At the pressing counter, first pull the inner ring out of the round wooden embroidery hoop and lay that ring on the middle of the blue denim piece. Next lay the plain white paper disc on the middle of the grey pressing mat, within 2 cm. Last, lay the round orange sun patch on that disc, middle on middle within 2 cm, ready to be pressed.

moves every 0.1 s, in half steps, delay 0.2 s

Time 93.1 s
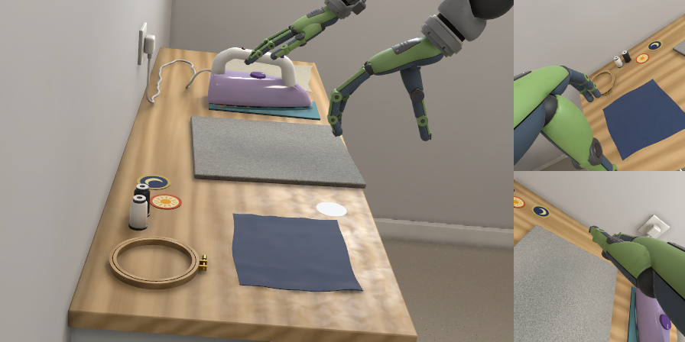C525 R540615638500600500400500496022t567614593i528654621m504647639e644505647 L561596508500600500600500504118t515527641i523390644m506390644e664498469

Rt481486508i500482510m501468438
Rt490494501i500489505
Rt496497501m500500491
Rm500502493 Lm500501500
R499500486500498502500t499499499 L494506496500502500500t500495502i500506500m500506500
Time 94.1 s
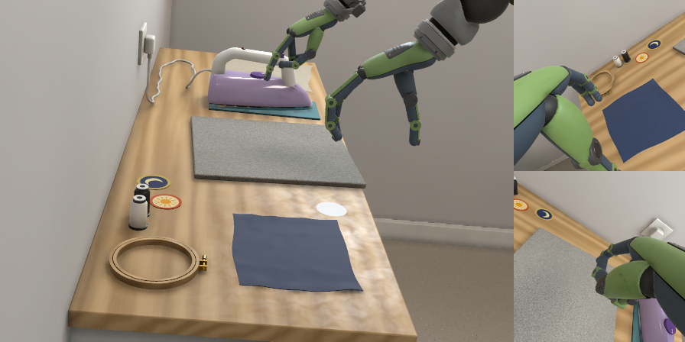C525 R538617631499600499400499494000t535591608i530619644m505530568e640506643 L556600507502600500600498501099t515517643i523402644m506402644e656500471

R466526379498488510500 L417564476500520494500i500512500m500512500
R466526379498488510500 L413566476498520494500t500495500i500512500m500512500
R464526378498488510500 L413568476498520492500t500492499i500512500m500512500
R464526378498488510500 L413568478498518492500t500491500i500512500m500512500
R464526380498488510500 L415568478500518494500t500493501i500512500m500512500
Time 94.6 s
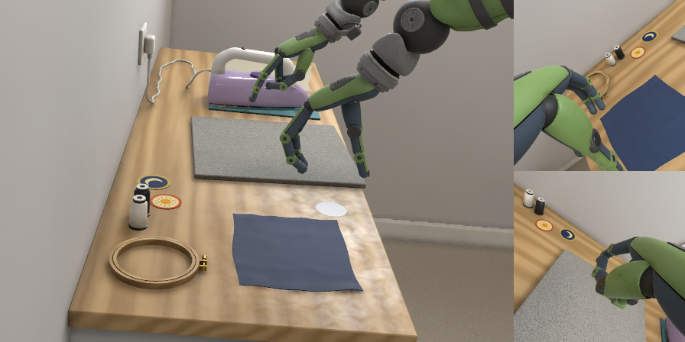C525 R530623606492600498401492485000t535591608i530619644m505530568e629507622 L538614502508600498599492486071t515508645i523422644m506422644e635510469

R466526379498488510500 L415566478500518494500t500490501i500512500m500512500
R464526380498488510500 L413566478500520494500t500490501i500505500m500505500
R464528380498488510500 L413566478500520492500t500489501i500505500m500505500
R464528380498488510500 L415566480500518492500t500488501
R464526380496488510500 L419564482498512494500t500488501
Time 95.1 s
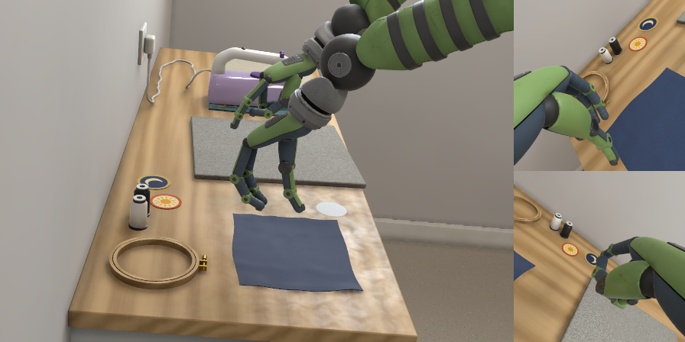C525 R521629579485599496404485476000t535591608i530619644m505530568e621514600 L519629497514599496595486472040t515493646i523438644m506438644e614530464

R464526382496488510500 L427558483498508496500t499500500
R463528384496488508500 L433552487498504496500t500495500i499505498m500503499
R457532386498488508500 L443546489498502496500t500498500i500500499m501500500
R451538390498488510500e463574430 L452540492498500496500t500496500i500499500m500499500
R441546401498490508500e457586436 L462530494t500499500i500498501m500499500
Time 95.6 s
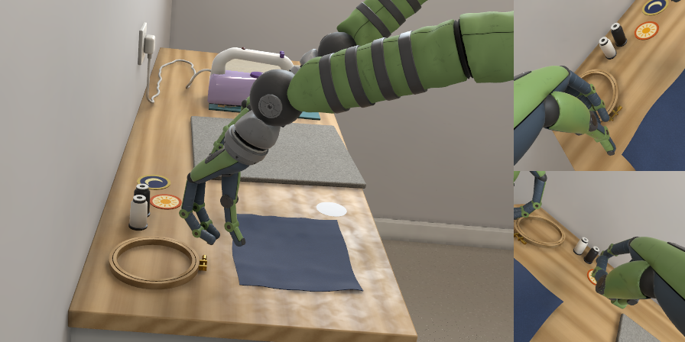C525 R512636552480598492408478468000t535591608i530619644m505530568e614525583 L502643493519598493592480465025t515482647i523443643m506442643e600551465

R436550407e452594450 L470522495498500498500t500492500i499504499m500502499
R432552423e446598468 L482514497t500498500i500499500m500499500
R435550439e449594482 Lt500497500i500501500m500501500
R446544458e454584492 Lt500501500i501497501m500499501
R457536472e462570500 L502496502
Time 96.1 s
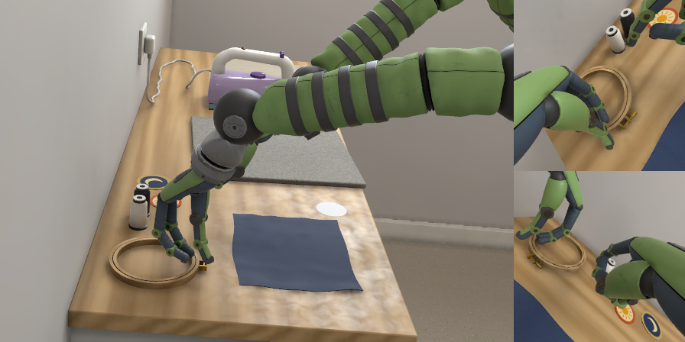C525 R498646530477597491410475463000t535591608i530619644m505530568e604544573 L494649491521597492591478465020t515477647i522442643m506441643e595561469

R471522483e474550503 Lm500499500
R486510493e484530503
Re492514502
hold
hold
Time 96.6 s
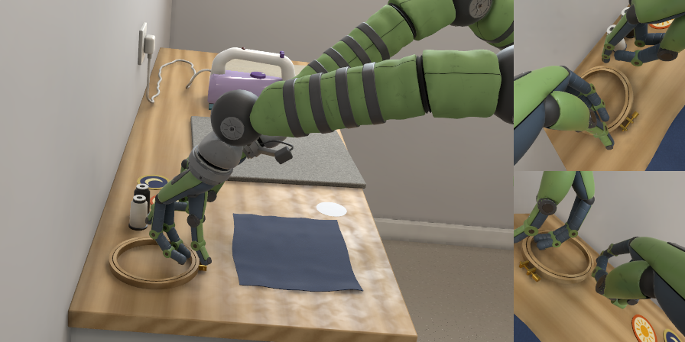C525 R490653525477597491410475463000t535591608i530619644m505530568e599553572 L494649491521597492591478465022t515477647i523441644m506441644e595561469

hold
hold
hold
R504496504 L504496504
hold
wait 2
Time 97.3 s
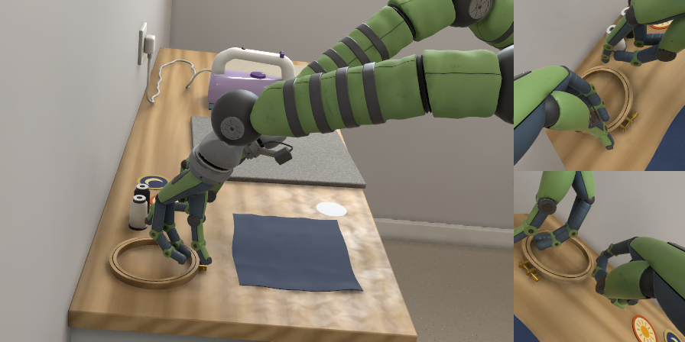C525 R490653525476597490411474463000t535591608i530619644m505530568e599553572 L494649492521597492591478465022t515477647i523441644m506440644e595561469

hold
L502500502
L502504502
L500508502
L500510502
L500510502
L502512502
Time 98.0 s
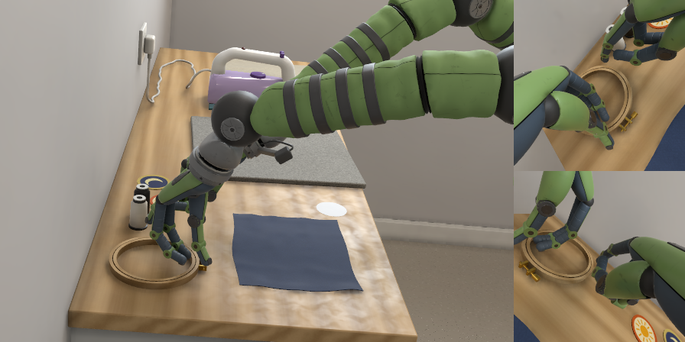C525 R490653525476597490411474463000t535591608i530619644m505530568e599553572 L494650492521597492591478465022t515477647i523441644m506441644e595562469

L502512502
L502512502
L502512502
L502512502
L502510502
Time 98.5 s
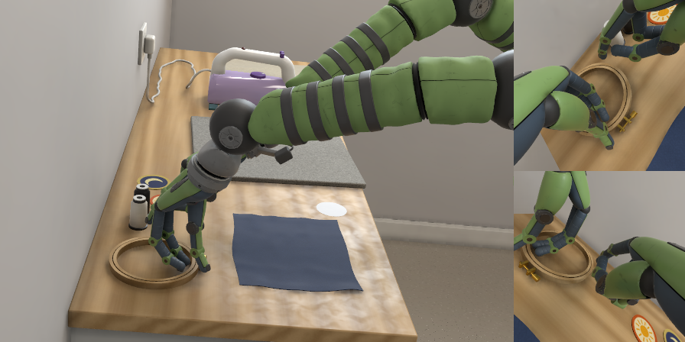C525 R490653525476597490411474463000t535591608i530619644m505530568e599553572 L494653492521597492591478465022t515477647i523441644m506440644e594564469

L502510502
L504510502
L504512502
L504496502
hold
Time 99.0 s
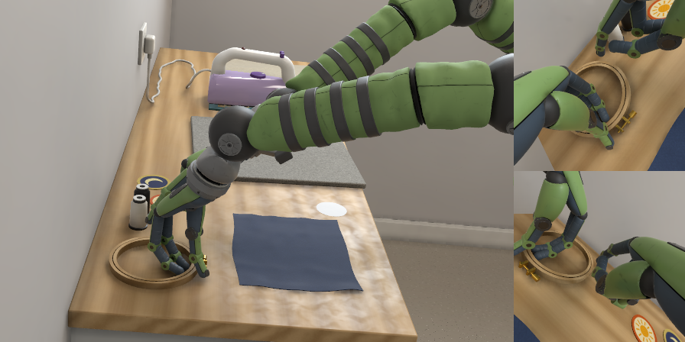C525 R490652525476597490411474463000t535591608i530619644m505530568e599553572 L494655492520598492591478465021t515477647i523442643m506441643e594565469

hold
Li500498501
hold
hold
R494508500 L502500500t500496499i500504500m500505500
R488518497 L500502500i500505500
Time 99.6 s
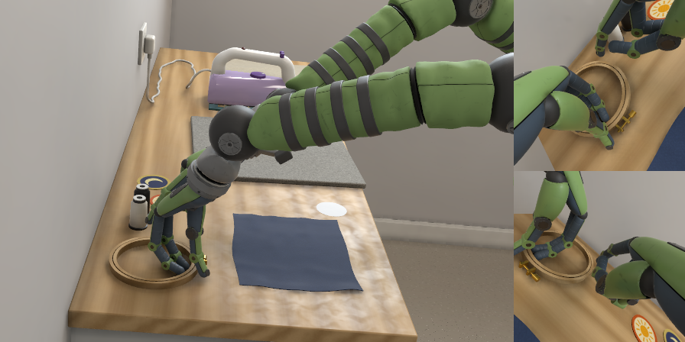C525 R490653525476597490411474463000t535591608i530619644m505530568e599553572 L494655492521598492591478465022t515477647i523441644m506441643e594564469

R486524497 L500504500t500495500i500505500m500505500
R490522496 L500504502t500495499i500505500m500505500
R496518500 Lt499500500i500504500m500505500
R498516502 Lt500498500i500501500m500500499
R502514502 Lt500489500i499505498m500502498
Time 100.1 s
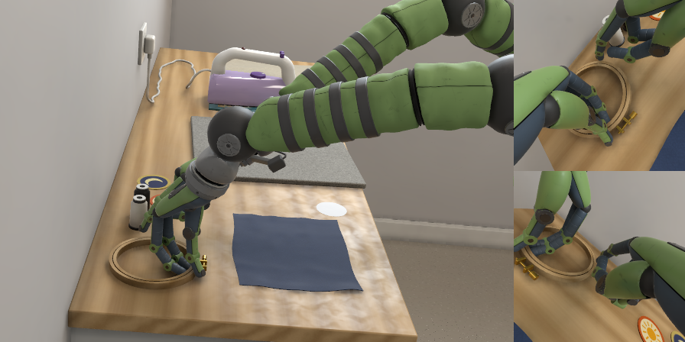C525 R487657524476597490410475463000t535591608i530619644m505530568e597558573 L493655492520598492591478465010t515472646i523447644m506447644e593565470

R504514502 Lt501478498i498509495m500504497
R504508502 L504502500500500504500t502470497i497514493m499507497
R504506502i499499500 L504502500502500508500m499508497
L506502500505500512500i498515494m499509497
L506502498507500514500m500509496
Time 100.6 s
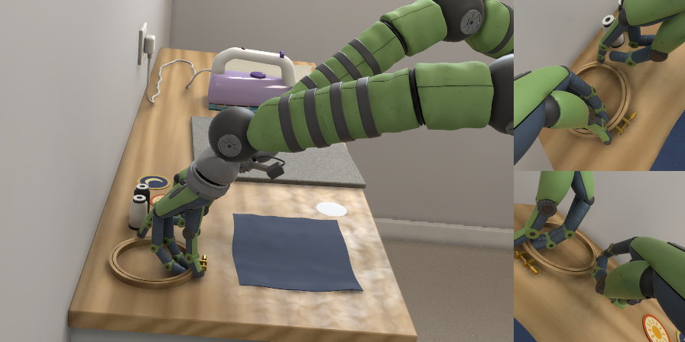C525 R487659524476596490411474463000t535591608i530621643m505530568e597560571 L493655492519598493592480465008t514470646i522448643m506447643e594564469

Ri500497501 L506502498507500516500t503472496
Ri500497502 L506502498507500516500
L506502500505500516500i496515493
Ri500496502 L506502500505500514500t503472497
L504502502504500510500
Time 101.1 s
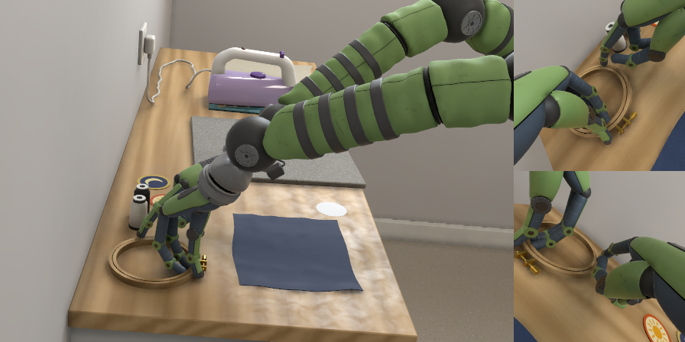C525 R487659524475596490411473464000t535591608i530621643m505530568e597560571 L493655492508600497593492465006t515469646i523448643m506448643e597559463

hold
hold
Ri500496501 L502502502
Ri500495501
hold
hold
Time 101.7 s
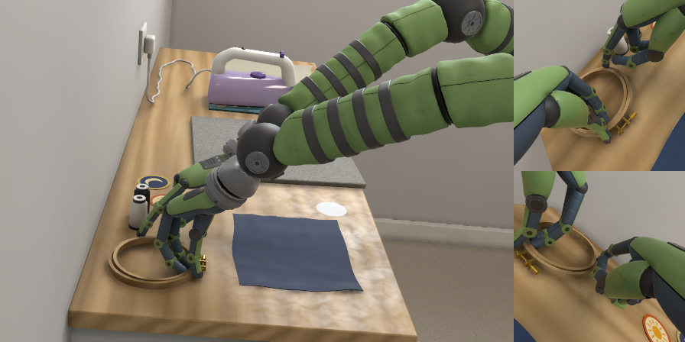C525 R487659524475596490411473464000t535591608i529619643m505530568e597560571 L494655492504600499593496465006t514469646i522448643m506448643e599558461

Ri500496502 Lt504473497
Ri500495502
Ri500495502
Ri500495502
R504504502
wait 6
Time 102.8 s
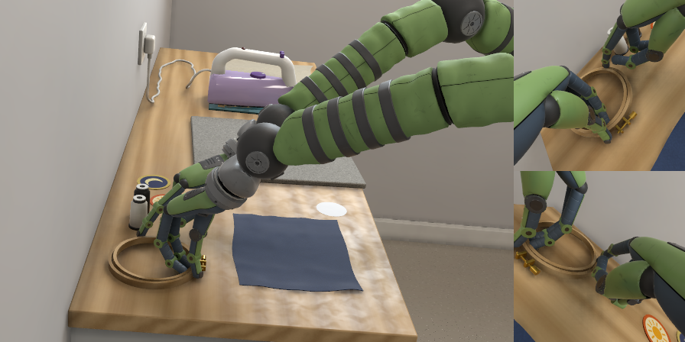C525 R487659524475596490411473464000t535591608i530619644m505530568e597560571 L494655492504600499593496464005t515468647i522448643m506448643e599558461

hold
Ri500495502
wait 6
R508490504 Lt503480498i498511495m499506497
R514474507 L502500502t501493499i499504498m500502499
R525452515504496498500 L502490502500494500500t500501500i500499500m500499500
R537436524508490500500i500500499 L498480504500488502500i500499500m500499500
R552430538514484501500i500503498 L484474511498480502500t500501501i500498500m500498500
R560436547516478501500i500504498 L467474520498474502500t500501501i500498500m500498500
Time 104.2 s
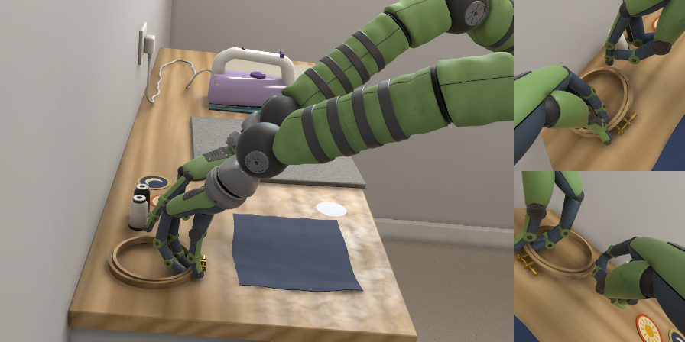C525 R490653526476597491411474461000t535591608i529614645m505530568e599553573 L493654491504600499594496467010t514471646i522447644m506446644e599556462

R556448547516478499500 L453484524500470502500t500506500i500494500m500494500
R546460542514482499500 L447492526500468502500t500512500i500489500m500489500
R531474527510490500500i500501500 L449498524500472504500t500516499i501485500m500485500
L455500522498476504500t500518499i501483500m500484500
L469508515498482504500t500517498i500485500m500485500
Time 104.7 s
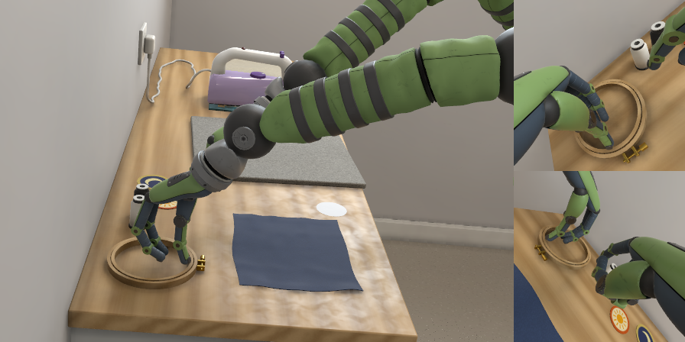C525 R500642535475597498418478447000t535591608i530619643m505530568e604537582 L484651496503600500599497488033t514482647i523435643m506435644e594558476

L479516513498488502500
L490520506
R502498500 L496518504
hold
hold
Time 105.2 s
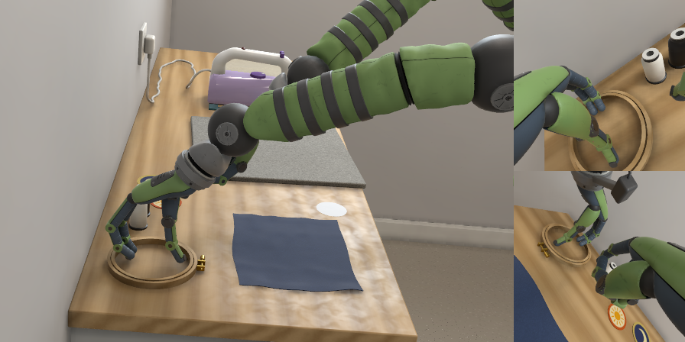C525 R501642536476597499418479446000t535591608i530619643m505530568e605536583 L478655498501600499600499497064t514498645i523420643m506420644e591563483

hold
L504498502
hold
Lt501503499i500497500m500497500
R502498502 Lt501508498i500491500m500492500
L504498500t500514498i500486500m500487500
L506498500t500515500i500484500m500484500
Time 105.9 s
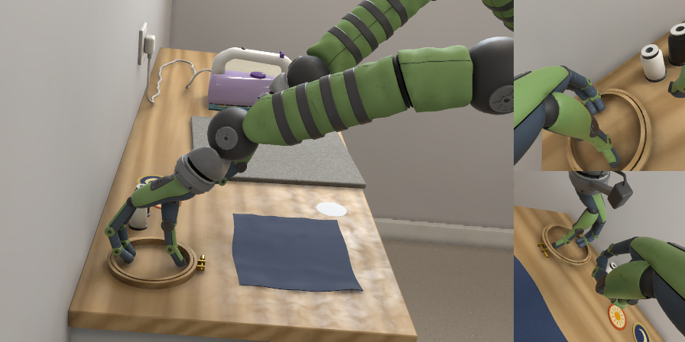C525 R501642536476597499418479446000t535591608i530619643m505530568e605536583 L478656498501600499600499497069t515500645i523416644m506416644e591563483

L508496500t500509500
Lt501507498m500490500
L508500502t501509495i501495500m499491500
Lt500513494i501494500m499491500
Lt500513494m499491500
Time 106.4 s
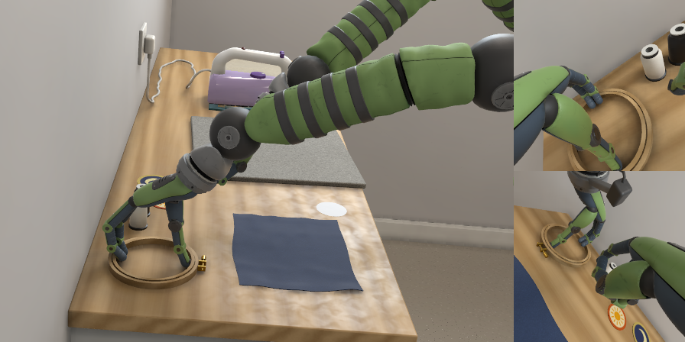C525 R501642536476597499418479446000t535591608i530619643m505530568e605536583 L479655498501600499600499497086t516505646i523404644m506405643e592562483

Lt501511495i501494499m500490500
L504498502i501493499
L502496502i501493499m500489500
L502494502t500518493i501493499
Lt500517493i501493499m499489500
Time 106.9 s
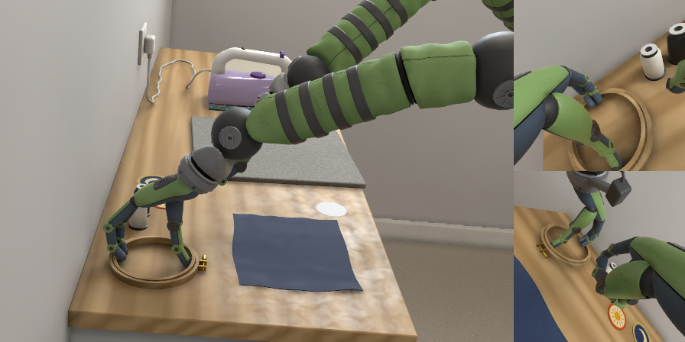C525 R501642536476597499418479446000t535591608i530619643m505530568e605536583 L479655498501600499600499497087t517504645i523403644m506403643e592561483

Lt500517494i501492499
hold
Lt500515495i501491499m499488500
Lt500512496
Lt500517494i501491499m499488500
Lt500516494m499488500
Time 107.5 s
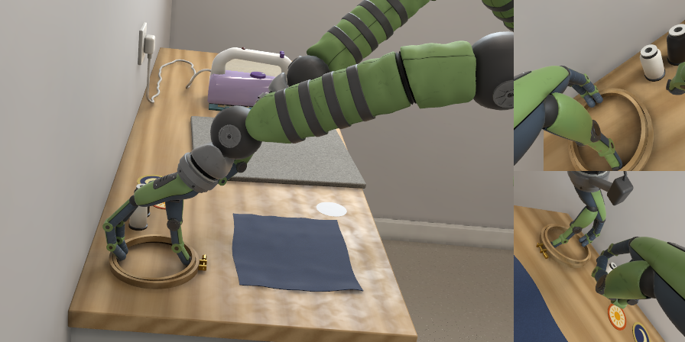C525 R501642536476597499418479446000t535591608i530619643m505530568e605536583 L479655498501600499600499497087t517504645i523402644m506402644e592561483

Lt500517494
Li501491498
Lt500515494
Lt501512495m499488499
Lt500517493
Lt500517494
Lt500518494m498488499
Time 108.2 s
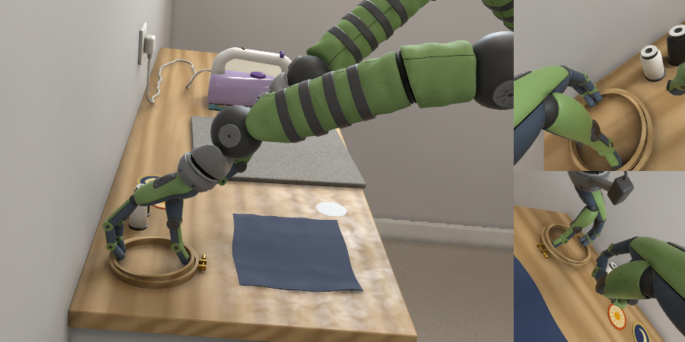C525 R501642536476597499418479446000t535591608i530619643m505530568e605536583 L479655498501600499600499497088t517503645i523399643m506401644e592561483

Lt500514495
Lt500518493i501494499
Lt500518494
Lt500517495i501495500
Lt500519493
Lt500516494
R506498504502496500500 L502496502t500517494
R513494513506492500500 L504492502t500516494m499487498
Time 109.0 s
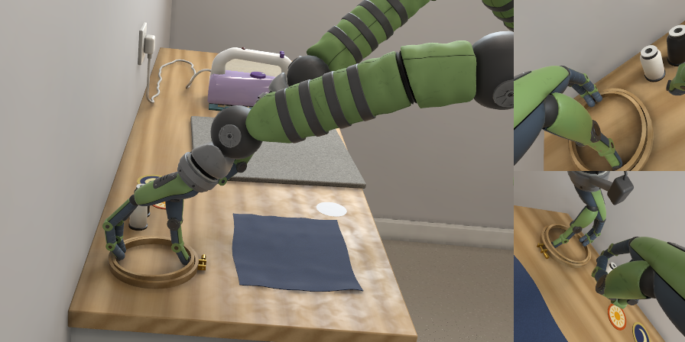C525 R501642536476597499418479446000t535591608i530619643m505530568e605536583 L479655498501600499600499497088t517503646i523399644m506401644e592561483

R521490527510486502500 L504480502t500515494i501496499
R532484541516478501500 L504462502t500512495
R540484552520472501500 L512444505t500517493
R543480558524468501500 L537436514t500516494i501497500m499486499
R547480562526466503500 L567442527t500518494
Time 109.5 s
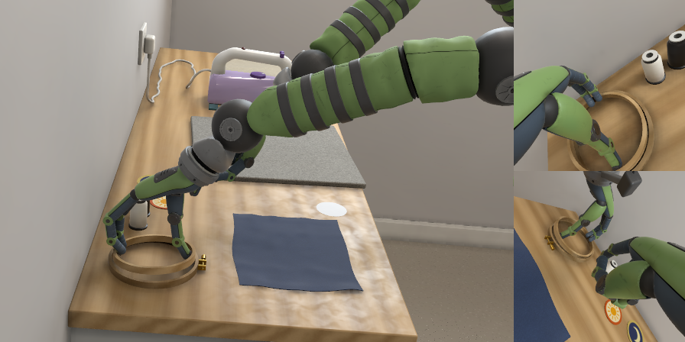C525 R505640542475597505425484435000t535591608i530619643m505530568e605532592 L480650498501600499600499497089t517503645i523399643m506401643e593558482

R549478562526466503500 L598462538t500514495i501498500
R551478562526466503500 L618484545t500518493
R549478562526466501500 L628496546t500516494i501499500
R549480562526464501500 L626500546t501517494m499485499
R549480562526464501500 L622500542t501516495i500499500
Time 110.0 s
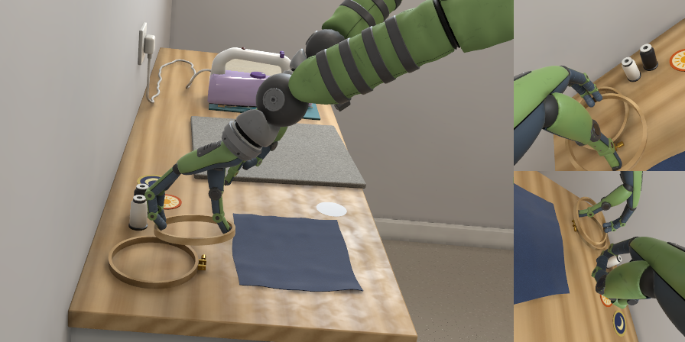C525 R515635556470594517445498416000t535591608i530619643m505530568e606526614 L500642506501600499600499497089t516504645i524399644m506402643e604535488

R549480562526466501500 L616500543t501513496i500499500m500484500
R549480562526466501500 L608500539t501517493i500501500
R549482562526466501500 L598502536t501515494i500501500
R547482562524466501500 L587508530t501517494m500483499
R545482556524468501500 L573518525i499501500
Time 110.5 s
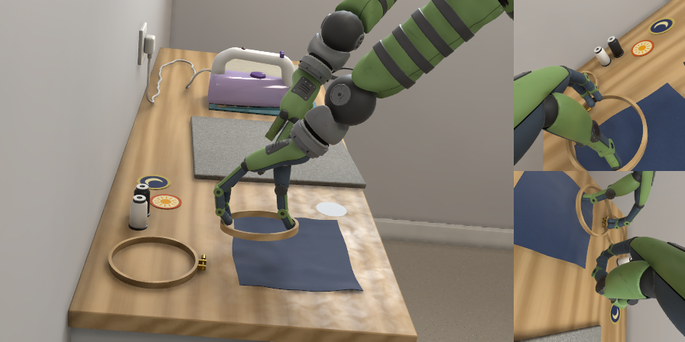C525 R525631571463589527469515406000t535591608i530619643m505530568e610524634 L525643515501600499600499497089t516505645i524399644m506403644e617520505

R540484548520472501500 L555532519t501515495
R530488537516480501500 L537542512t501514495m499482498
R517494521 L518544505m499481498
R508496508504496500500 L508540500
L502532500t502512495
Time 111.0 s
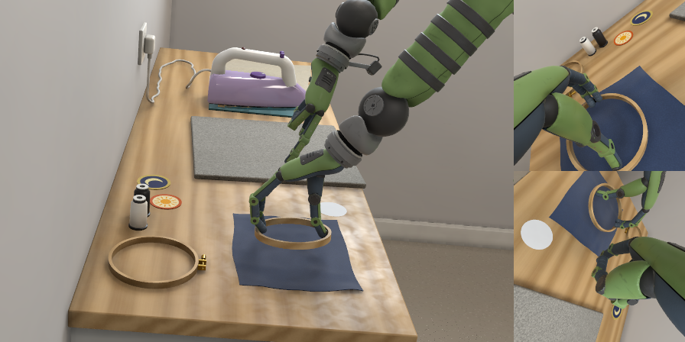C525 R532628581456584531487528405000t535591608i530619643m505530568e616522643 L536650519501600499600499497089t516504646i523400644m506402644e620520519

L502524500e487520519
Lt501517493m500481498e493512512
Lt501517494
Lt500516495
Lt500512496m499493499
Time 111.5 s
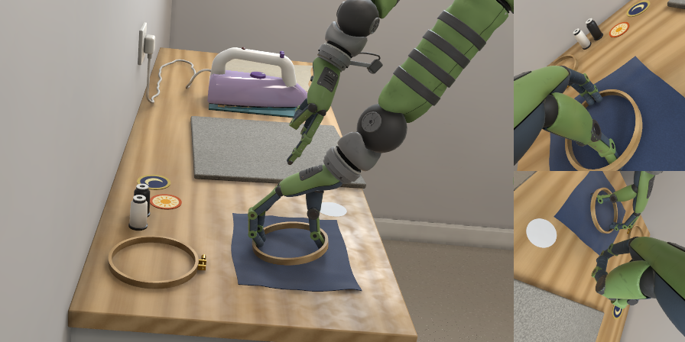C525 R532628581456584531488529405000t535591608i530619643m505530568e616522644 L536655519501600499600499497100t517511643i523401644m506393643e618523523

Lt500512493m499490499
Lt499517493
Lt499521493i501490500m499479500
Lt499517492i501490499m499479499
R502500496 Lt501503497i501498500
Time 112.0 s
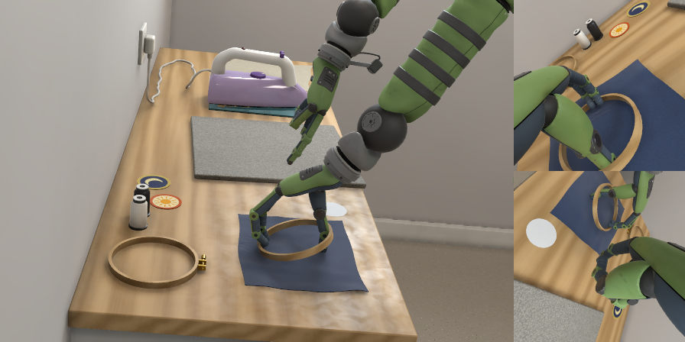C525 R532628581456584531488529405000t535591608i530619643m505530568e616522644 L536655519501600499600499497099t516514644i523401644m506399643e618523523

Lt500504498i500501500m499488499
Li500501500m499487500
Lt499520492i500495500
Lt499524493i500491499m499478499
Lt499526494i500488499m499476499
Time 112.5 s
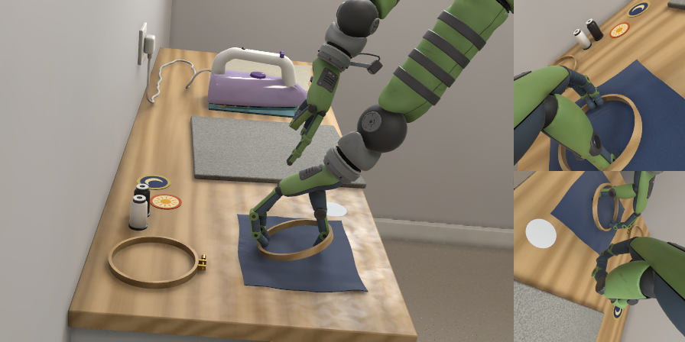C525 R532628581456584531488529405000t535591608i530619643m505530568e616522643 L536654519501600499600499497074t517497645i523409644m506407644e618523523

Lt499527495i501487499m499474499
Li501487499m499474498
Lt501512495i501493499m499480498
Lt501507496
Lt501511493
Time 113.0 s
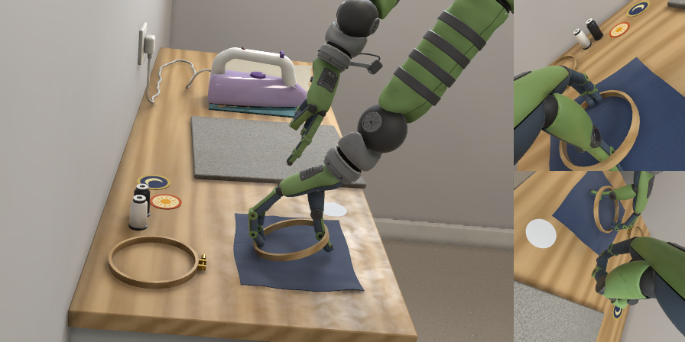C525 R532628581456584531488529405000t535591608i530619643m505530568e616522643 L536655519501600499600499497096t516510646i523400644m506399644e618523523

Lt500520491
Lt500523492i501488499
Lt500526493i501486499m499474498
Lt499529494i501485499m499473498
Lt499531495i501484499m499472498
Lt499532495i502483499
Lt500525493i502484498m499472497
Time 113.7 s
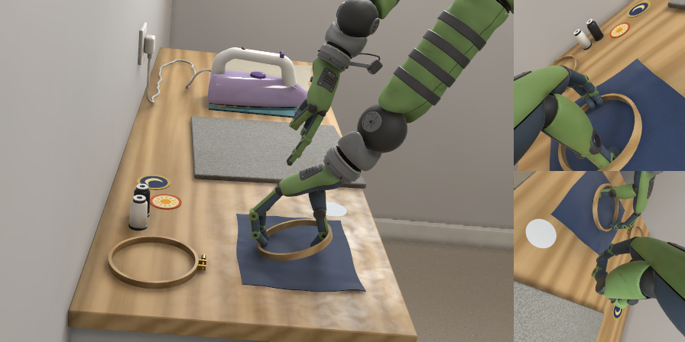C525 R532628581456584531488529405000t535591608i530619643m505530568e616522643 L536654519501600499600499497075t517495645i523406644m506405644e618523523

Lt501515494m499478497
Lt501513495m498480497
Lt501511494i501491498m498480497
Lt500519492m498477497
Lt500526492i501487497
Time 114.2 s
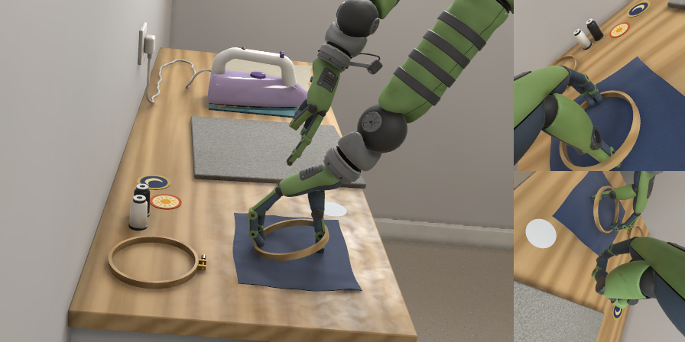C525 R532628581456584531488529405000t535591608i530619643m505530568e616522643 L536654519501600499600499497079t518496648i523402645m507401644e618523523

Rt500496505i499499500 Lt499530492i501486497
Rt498474525i494497501m500500503 Lt499531494m498475497
Rt491431539i490494501m501501507 Lt499531494i502483497m498473497
Rt485406529i490493500m501500508 Lt500524493i502484498
Rt484420509i492495499m501502509 Lt500516493
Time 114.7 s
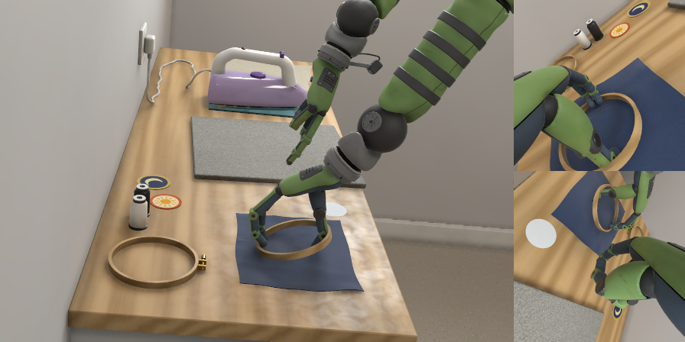C525 R532628581456584531488529405000t534575626i526617644m505530570e616522643 L536655519501600499600499497092t517505648i523399643m506399643e618523523

Rt488450495m500502506 Lt501507497i501494499m498483498
Rt494474493m500503504 Lt501510494i502493499m498483499
Ri499500500 Lt500520492i502489498
Rt499494498 Lt499528492
Lt498531493
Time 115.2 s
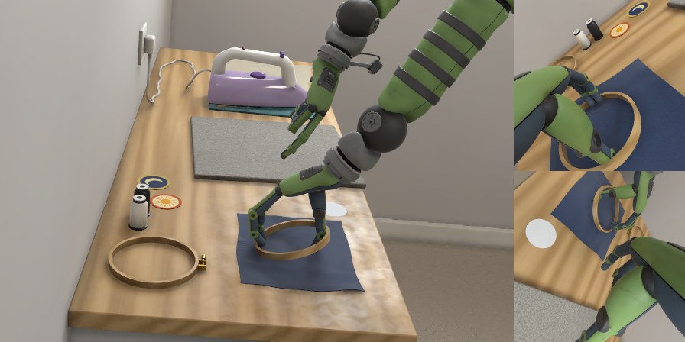C525 R532628581456584531488529405081t516476642i515611643m506533581e616522643 L536654519501600499600499497075t519491646i523402644m506401644e618523523

Lt498532494
Lt498531494i502483498m498474497
Lt499523492m498474497
Lt501509496m497480498
R502498500502498500500t500506502i500495500 Lt500507500i501500500m499494500
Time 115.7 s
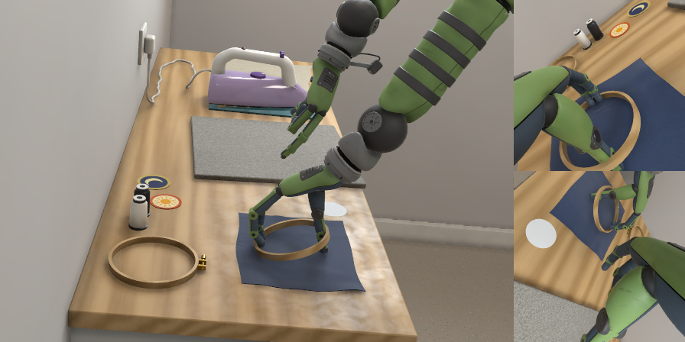C525 R532628581456584531488529405085t515473641i515611643m506534581e616522643 L536655519501600499600499497101t516512644i523396643m506396643e618523523

R508500504506494502500t500511502i500490501 Lt499499497i500510500m500506500
R516502507510488502500t500512504i500487500 Lt498505496i500512500m500510500
R525504511516480501500t500513501i500488500 Li500513500m500512500
R531506515520474501500t500514501i500488500e503502512 Li500513501m500512500
R535508516524470503500t500513500i500487500e505500512 Lt500495499i500512501m500512500
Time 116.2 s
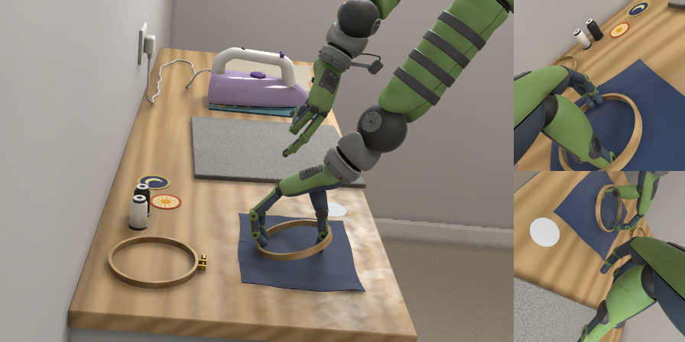C525 R534628582454583533492532406067t515484644i515598644m506534581e616522644 L536655519501600499600499497083t515506648i523409643m506407644e618523523

R537508520526468503500i500488500e506498510 L502494500t500494500i500511500m500512500
R539508518526466503500t499501498i500488500e508494504 L502490500t500490501i500505500m500505500
R539508520526466503500i500488500 L502482500t500495501i500503500m500505500
R539510520526466501500t500504498i500488500 L502466500t500495501
R539510520526468501500t500505500i500488500 L506450510t500495501i500505499m500503499
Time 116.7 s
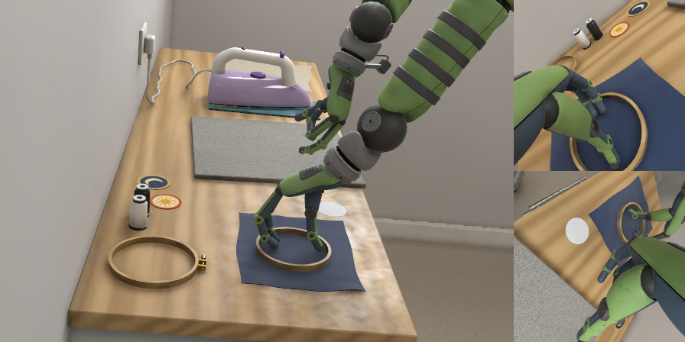C525 R540630586445576535513549414046t515496645i515579644m506534581e619520645 L536654519501600499600499497056t515496646i523425644m506423644e619522522

R539510520526468503500t500510501i500489500 L514446537502506504500t500485502i499510498m500504499
R539508520526468503500t500512502i500495500 L523452569502512508500t499500500i500501500m500501500
R539508522526466503500t500512501i500496500 L532468597502516510500t500503499i500496501m500499501
R539508522528466503500t499512501 L537484610503520512500
R539510522528466503500t499512500 L540494618503522514500m500499500e549510602
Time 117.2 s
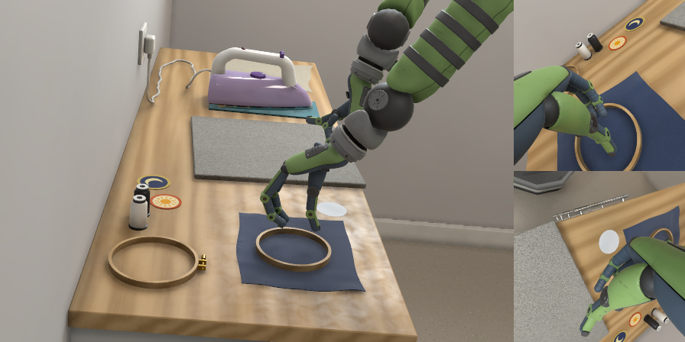C525 R548632591434567534532565431027t516507646i515563644m506535581e622518645 L538644527498600500600502493044t515488647i523431643m506428643e627516524

R539510520526466503500t499502500i500496499m500498499 L539498614503522514500e553516604
R539510522526468501500t499501500i500496499m500499497 L539498610503520514500
R537510522526468501500t499504500i500501500m500498501 L535500601503518512500
R535508518524470501500t499505501i500499500m500499500 L530508587503516512500
R533506517522472503500t499505500m501499497 L525518571502514508500
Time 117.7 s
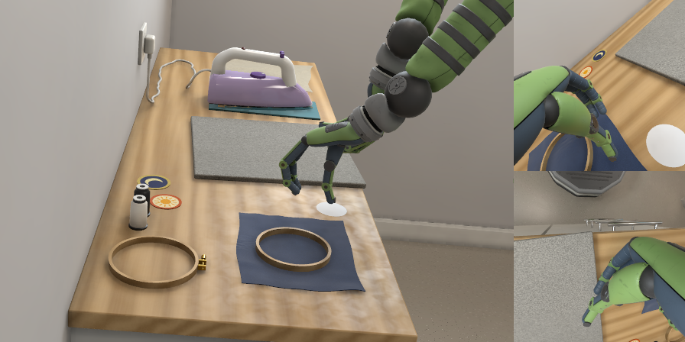C525 R556634596425560528545578456018t516514646i515559643m506535580e624516645 L546643552489599503597512477050t515492646i523427644m506426644e638519546

R531506515520474503500i500501501m500499501 L518530549502510506500
R527506515518478501500i500499500m500499500 L511538530
R523504513516482501500i500502500m500499501 L507538512
R518504509514484501500 L504532502
R516502505510488502500
